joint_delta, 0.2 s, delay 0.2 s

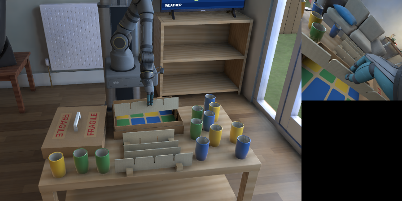R joints -77 24 -55 140 17 -7 19, 414 112 585, 3 1 -100, 99 -10 3, 0, tips 12 31 105, 17 41 105, 3 44 104. Torso joints 267. Base. Camera 1555 -46 1256, -86 12 -49, 14 99 0

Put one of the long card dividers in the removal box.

R553522550490508495522501t503514495i500497498m500497499 B500500500
